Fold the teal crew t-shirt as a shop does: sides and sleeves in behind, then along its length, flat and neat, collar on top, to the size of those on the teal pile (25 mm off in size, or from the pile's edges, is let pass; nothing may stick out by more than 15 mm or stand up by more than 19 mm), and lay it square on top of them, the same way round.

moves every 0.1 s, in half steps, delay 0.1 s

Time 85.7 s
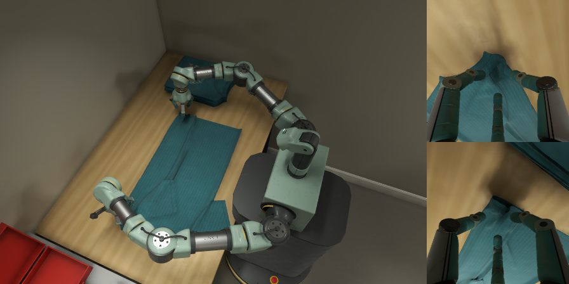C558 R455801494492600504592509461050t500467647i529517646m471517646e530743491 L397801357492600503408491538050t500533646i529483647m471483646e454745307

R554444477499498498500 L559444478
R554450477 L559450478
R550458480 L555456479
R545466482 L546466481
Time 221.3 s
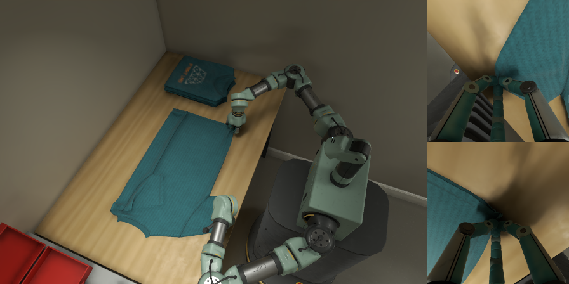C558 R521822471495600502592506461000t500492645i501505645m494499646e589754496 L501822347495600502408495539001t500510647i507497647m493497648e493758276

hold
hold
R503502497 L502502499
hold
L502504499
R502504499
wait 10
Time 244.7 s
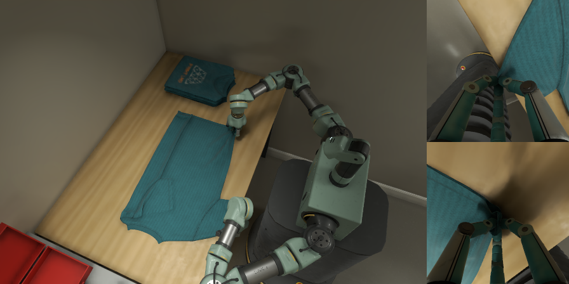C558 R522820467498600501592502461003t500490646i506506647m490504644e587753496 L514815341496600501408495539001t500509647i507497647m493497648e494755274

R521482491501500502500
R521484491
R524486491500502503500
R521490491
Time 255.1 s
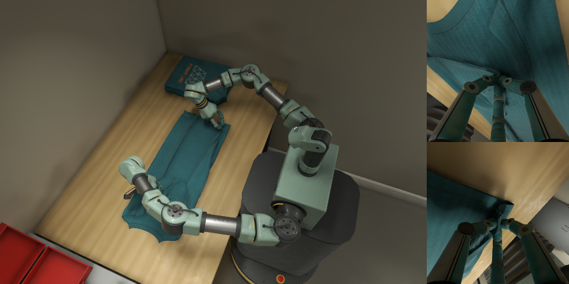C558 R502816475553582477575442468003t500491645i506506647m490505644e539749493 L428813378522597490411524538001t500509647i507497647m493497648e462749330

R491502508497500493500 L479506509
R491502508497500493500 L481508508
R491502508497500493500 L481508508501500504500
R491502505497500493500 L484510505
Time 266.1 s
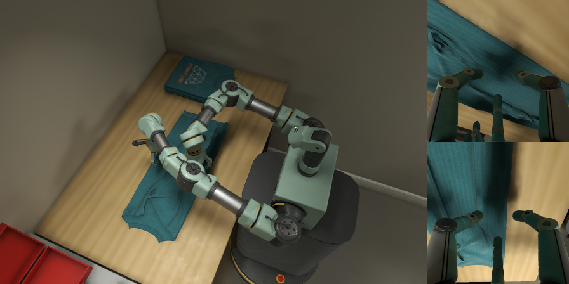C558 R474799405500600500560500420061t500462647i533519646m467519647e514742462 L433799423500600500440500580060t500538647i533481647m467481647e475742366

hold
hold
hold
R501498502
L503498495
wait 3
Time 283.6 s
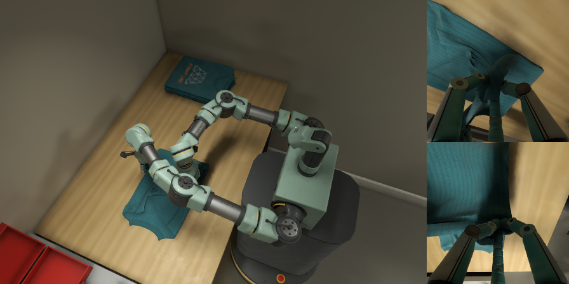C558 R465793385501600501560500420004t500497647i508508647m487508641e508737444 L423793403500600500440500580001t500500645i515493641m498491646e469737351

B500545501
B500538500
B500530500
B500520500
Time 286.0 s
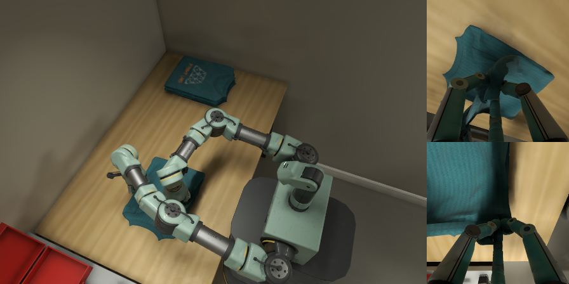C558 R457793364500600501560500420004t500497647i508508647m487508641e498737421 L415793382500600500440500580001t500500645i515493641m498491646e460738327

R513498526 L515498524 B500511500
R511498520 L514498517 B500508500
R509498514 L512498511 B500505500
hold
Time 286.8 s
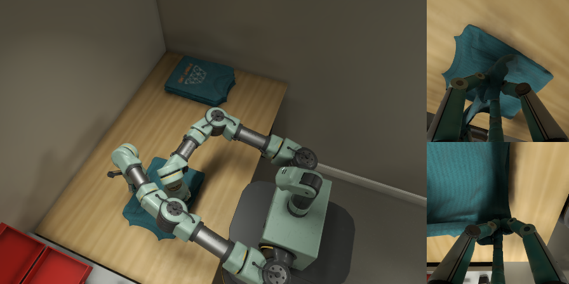C558 R457793365501600500560500420004t500497647i508508647m487508641e498737421 L415793383500600500440500580001t500500645i515493641m498491646e461739329

hold
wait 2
R502504499504500499500 L505504496506500498500
R500510497507500497500 L503512495512500496500
R499518496513500494500 L501520492519500492500
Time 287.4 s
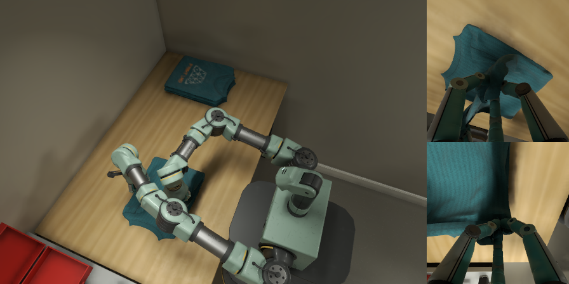C558 R457793365501600502560501420004t500497647i508508647m487508641e498737421 L415793383501600501440499580001t500500645i515493641m498491646e461739329

R496524495518500493500 L500526490524500491500
R496528495519500492500 L498530491528500487500
R496532495522500492500 L499532493531500488500
R497532497522500492500 L499534493533500486500
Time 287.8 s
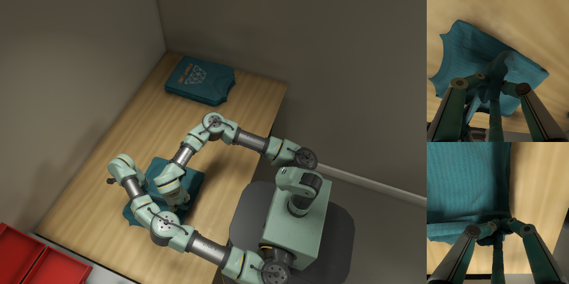C558 R456798365505599511560506420004t500497647i508508647m487508641e496737415 L414798383507599515440492580001t500500645i515493641m498491646e455742319

R497534497522500492500 L499532493533500486500
R497532497521500491500 L498530494531500488500
R499530496519500492500 L499530496528500487500
R500524497518500493500 L500526497525500490500
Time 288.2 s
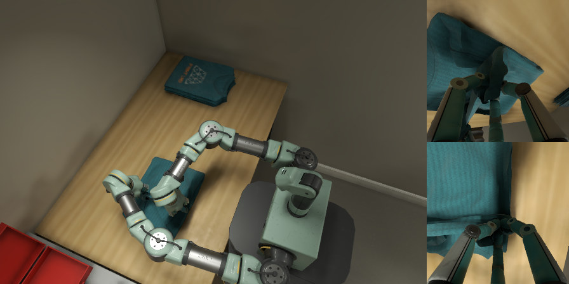C558 R456804364511596524561513422004t500497647i508508647m487508641e493737407 L414804382514593533439482577001t500500645i515493641m498491646e450750309

R502520499515500496500 L500520497519500492500
L502510499513500494500
L504504499
hold
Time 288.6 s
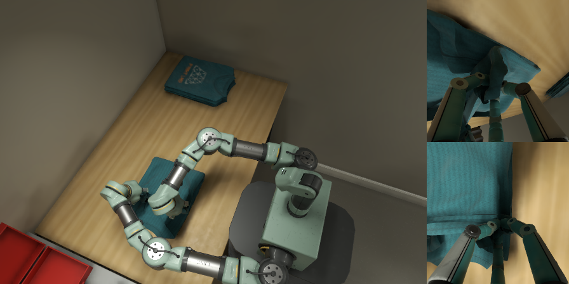C558 R455807364513594531561517423004t500497647i508508647m487508641e491738400 L413807382519588543438477575001t500500645i515493641m498491646e449756303

hold
R503498500
hold
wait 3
B500505500
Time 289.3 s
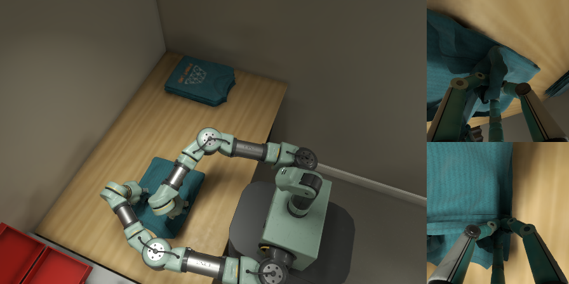C558 R455807364513594532561518423004t500497647i508508647m487508641e491738400 L413808382519588543438477575001t500500645i515493641m498491646e449757303

B500517500
B500530500
B500535500
R498498488502500499500 B500529500
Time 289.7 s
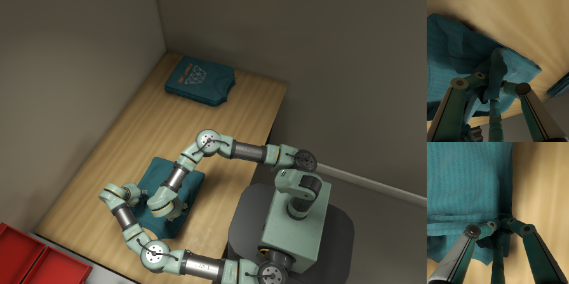C558 R454807360513594531561517423004t500497647i508508647m487508641e489738394 L412807378519589542438477575001t500500645i515493641m498491646e446757297

B500515500
hold
hold
hold
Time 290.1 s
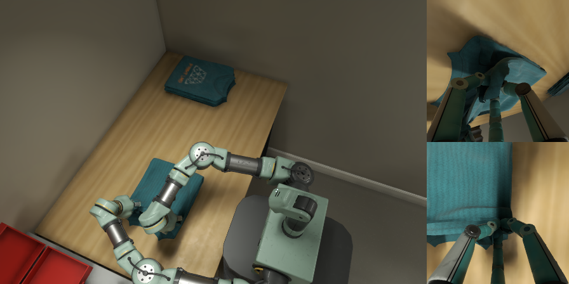C558 R450808350513594532561518423004t500497647i508508647m487508641e486738387 L408808368519588544438476575001t500500645i515493641m498491646e444757290

hold
hold
hold
hold
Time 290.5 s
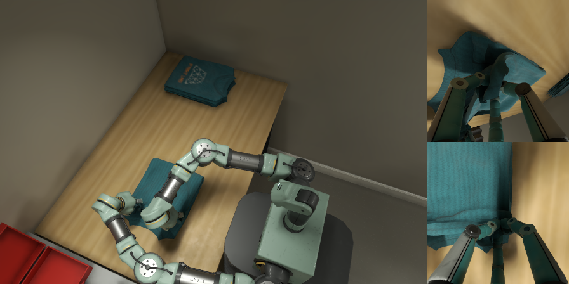C558 R450807352513594531561517423004t500497647i508508647m487508641e486738387 L408808370519588543438477575001t500500645i515493641m498491646e444757290

hold
hold
hold
hold
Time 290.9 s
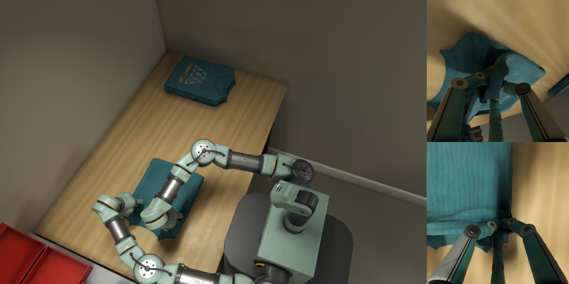C558 R450807352513594531561517423004t500497647i508508647m487508641e486738387 L408808370519588543438477575001t500500645i515493641m498491646e444757290

hold
R502502499502500499500 L503502497504500499500
R501506494504500499500 L501506494507500497500
R497512490506500498500 L498512488512500496500
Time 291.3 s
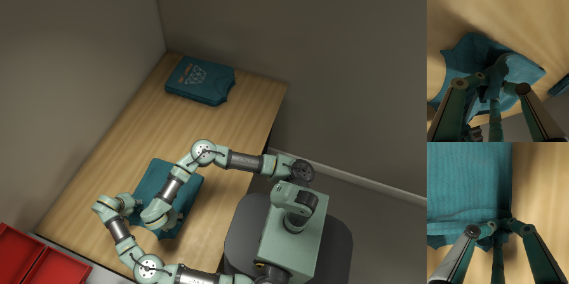C558 R450808351513594532561517423004t500497647i508508647m487508641e486738387 L408808369519588544438476575001t500500645i515493641m498491646e443757290

R496516485507500497500 L496516485515500493500
R495518484509500495500 L495518484518500493500
R495520484512500496500 L495522484519500492500
R495520484512500496500 L493520482519500492500
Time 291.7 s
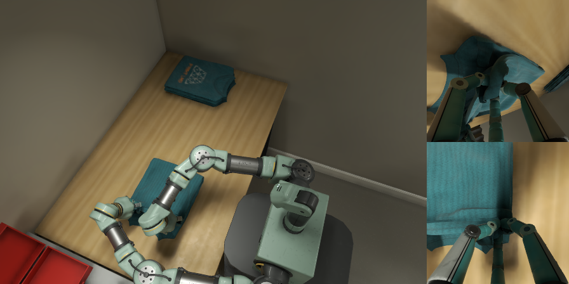C558 R449810349515592536561519423003t500497647i508508647m487508641e485740381 L407810368522584550437473573001t500500645i515493641m498491646e443762286

R496520485510500497500 L495520484518498493500
R497516487507500497500 L496516485516498495500
R500512490506500498500 L498514488512500496500
R501506494504500499500 L501506494507500497500
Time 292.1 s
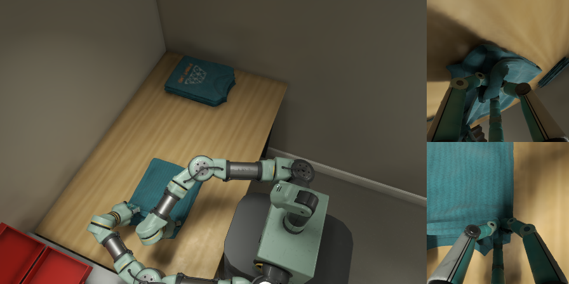C558 R448814347518589541562522425003t500497647i508508647m487508641e484743373 L406814365525577559436468570001t500500645i515493641m498491646e443767282

R502502499m520488486 L503502497504500499500
hold
R503498500
L503496500
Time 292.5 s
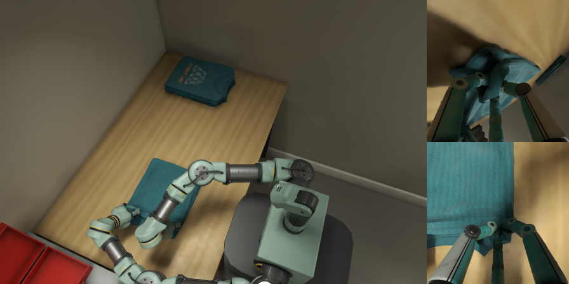C558 R447815346519588543562524425003t500497647i508508647m487508641e484744370 L405815364527574561435466569001t500500645i515493641m498491646e443769281

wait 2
Ri465476467 Li479511487m531525467
Rt500519486i474481478m515491492 Lt500485489i484508493m522520478
Rt500498496i494493493m503498501 Lt500506498i495501501m502508493
Rt500482499i510502499m494503505 Lt500519501i504496505m485498499
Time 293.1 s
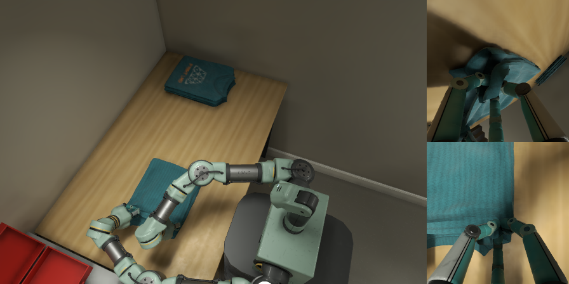C558 R447815346518588543562524425004t500497647i508508647m487508641e484744370 L405815364526574562435466568002t500500645i515493641m498491647e443769281

Rt500481500i512505500m493505506 Lt500519502i505494505m483494501
Rt500483501i513507501m493506505 Lt500520502i505494504m481493502
Rt500494501i506503501m497502502 Lt500511502i503497502m491497502
Lt500503501i501500501m498500501
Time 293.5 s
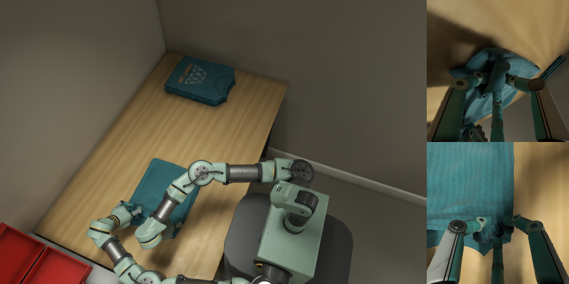C558 R447815346518588543562524425028t500477646i518511646m481511647e484744370 L405815364526574562435466568027t500521646i519489646m482488646e443769281

Rt500502500 Lt500499500i497502499m502501500
Rm501500499 Lt500491497i489507495m510506496
Lt500486495i482510491m516509492
R502498499 L503496497t500489496i487508494m512507494
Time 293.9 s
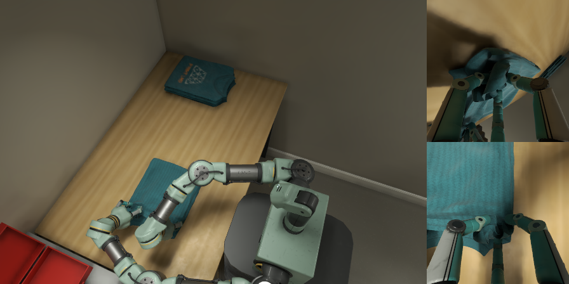C558 R447815346518588543562524425030t500477646i520511647m480512647e484744370 L405815364526574562435466568020t500520645i514492645m484491645e443769281

R502498496 L503494495t500496499i496503499m504502499
R501498494 L501490492t500501501i500499501m499499501
R501498494 L501490492t500502502i502498502m498498502
R502498496 Lt500502502i502498502m497498502
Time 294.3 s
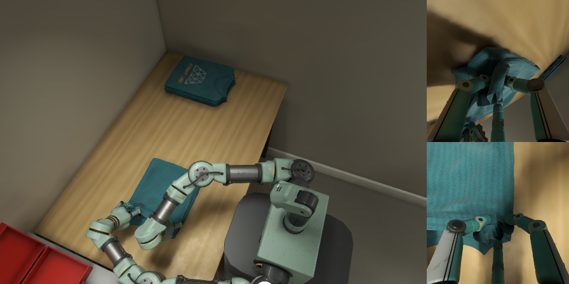C558 R447815345518588543562524425030t500477646i520511647m481512646e484744369 L405815363526574562435466568009t500515644i509495643m489494643e443769280

Lt500502501i503499502m497498502
Lt500501501
Li501499501m498499501
Lt500501501i501499501
Lm499499501
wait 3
R501496494498500501500 L502496493497500503500
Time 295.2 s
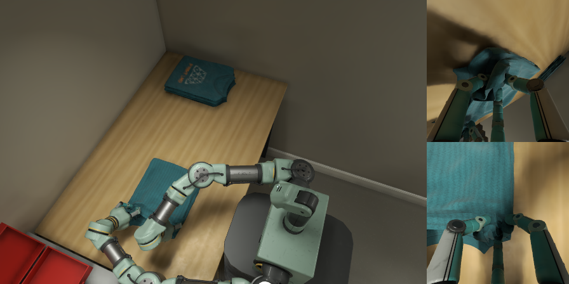C558 R447815345518588543562524425030t500477646i520511647m481512646e484744368 L404814363526574562435466568017t500518646i512493646m485491646e443769280

R498496488494500502500 L499494486493500503500
R495494481493500503500 L495492478489498506500
R494494479490500503500 L495492475488498507500
R492490478488500504500 L494490474488498510500
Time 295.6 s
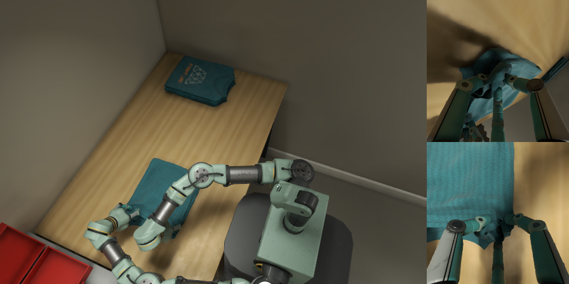C558 R446815342517590540562522424030t500477646i520511647m481512646e484745368 L403814360525577559436468569017t500518646i512493646m485491646e442767279

R494488477487500506500 L493486472488498510500
R495482478485500507500 L493480472485498510500
R496480480484500508500 L494478474483498511500
R499474483484500508500 L494472477482500512500
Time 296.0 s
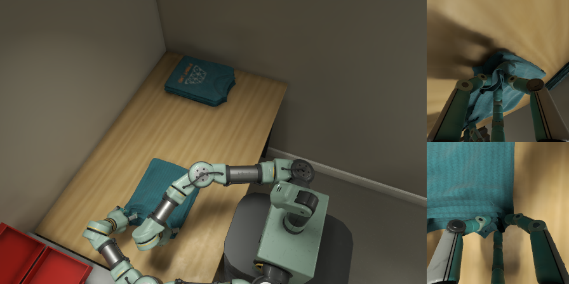C558 R444813338514593533561518423030t500477646i520511647m481512646e484744368 L402812355520583553437470571017t500518646i512493646m485491646e442764276

R501468486482500507500 L496468480480500514500
R505462491481500508500 L499462483480498514500
R508458494481500508500 L504458486480498514500t500505500i507496501m495497501
R513454500484500508500 L505454491480498514500
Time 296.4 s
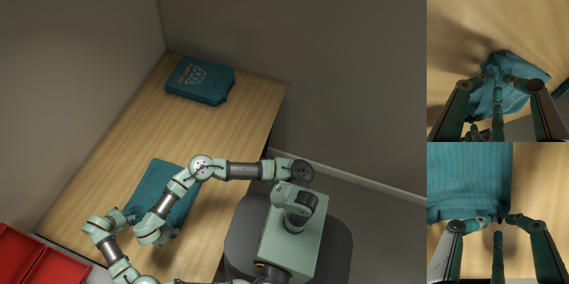C558 R444808335510597523560512421030t500477646i520511647m481512646e484742373 L400807352512589543438473574017t500518646i512493646m485491646e442757275

R518452503485500507500 L509452495480498514500
R522450508487500506500 L511450501480498514500i503498500
R527448514487500506500 L515448506480498514500
R531446519487500506500 L518448509482498512500
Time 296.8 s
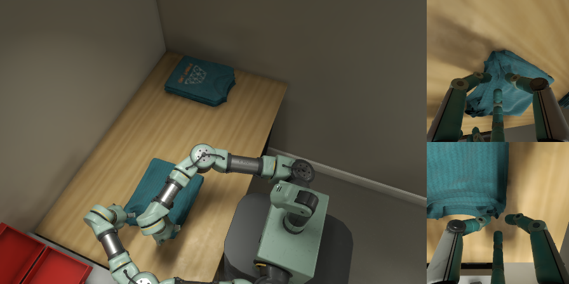C558 R446801335506599515560508420030t500477646i520511647m481512646e485738382 L401800351505594533439477576029t500523646i519489647m480489647e442749276

R536446522487500506500 L521448514482498512500
R539448525488500504500 L523450515483498511500
R540450527488500504500 L522452518483498511500
R538454528490500503500 L522456518485498510500
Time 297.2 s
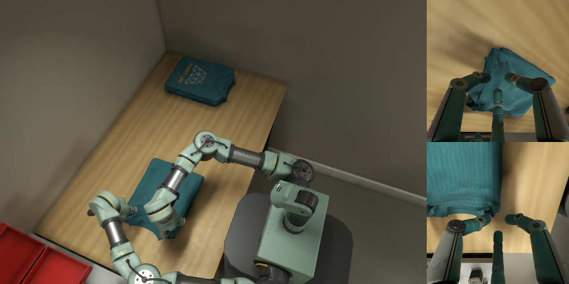C558 R451792339503600507560504420030t500477646i520511647m481512646e488734392 L403792352498597523440480578030t500523646i520488647m480489647e444741280

R538458528490500503500 L522460518488500510500
R536464525491500502500 L522464518489500509500
R533468522494500502500 L520470515491500508500
R523478515 L514478511
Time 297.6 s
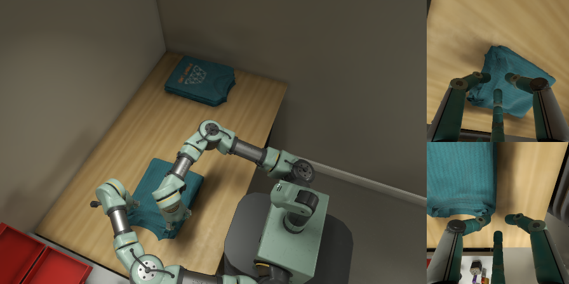C558 R457785343500600501560501420030t500477646i520511647m481512646e492731402 L406785355492598515441483579030t500523646i520488647m480489647e446734284

hold
hold
hold
hold
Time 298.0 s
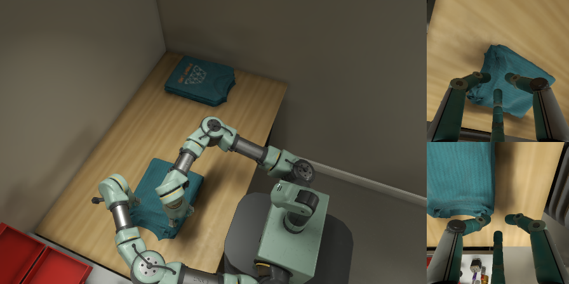C558 R459783344500600501560500420030t500477646i520511647m481512646e493730405 L407783356491599513441484579030t500523646i520488647m480489647e447732286

hold
R503498507500496500500t500491500i507504500m492504500 L503498495500498500500t500508500i507496500m493496500
R503498516500490500500t500483500i514509500m485508500 L503496487500496500500t500517500i515492500m485492500
R503498523498486501500t500477500i521512500m479512500 L501494479t500523500i521488500m479488500
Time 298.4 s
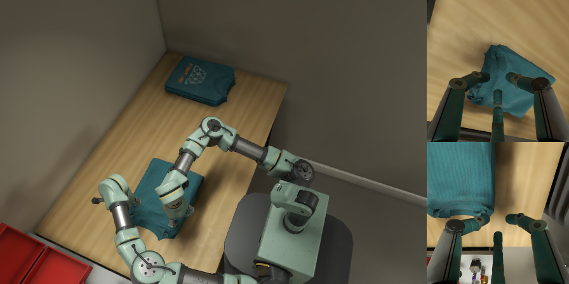C558 R459784345500600501561500421038t500472647i523513647m477514646e493730405 L407784356491599513441484579038t500527647i523487647m477487647e447732286

R504498527498484501500t500475500i523514500m476513500e507510525 L501494476501494502500t500522500i520489500m480489500
R504500530500482500500t500474500i524514500m476514500 L501494473501494502500
R502500534500480500500t500473500i524514500m476514500 L503494472501494502500
R501500536500478500500t500474499i524514499m476514499 L502492468501492502500
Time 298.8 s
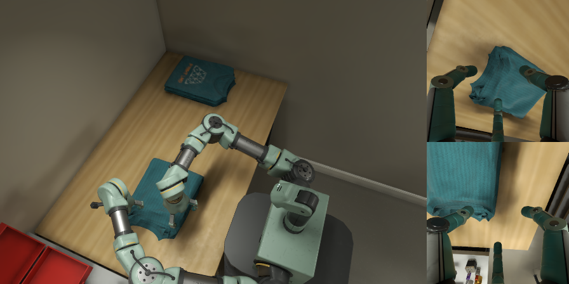C558 R459784350500600500568500427102t500440647i551530648m449529647e495731409 L407783352490599514438483577086t500552647i544475647m456475647e446731282

R499500537500476500500t500483500i516509499 L504492466503492503500
R499500537500474500500 L505492465503492503500
R499500540500474500500t500497500m498501500 L507492464503492503500
R499502540500472500500t500499500 L505492462500490503500
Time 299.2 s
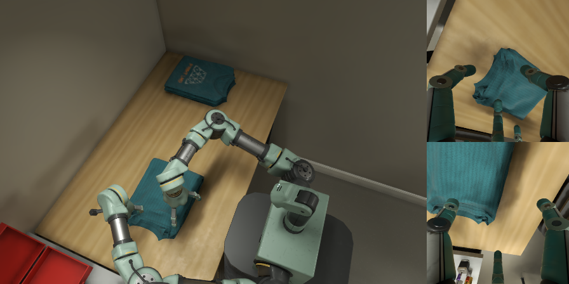C558 R459784356500600500578500437142t500418647i571541647m429541646e497731413 L407782346487598514435481574088t500553647i545474647m455474647e446731275

R497502541500470500500 L507492461500490503500
R494504541500470500500t500501500 L508492460503490503500
R494504541500468500500 L510492458503490503500
R492506540500468500500 L513492459503490503500
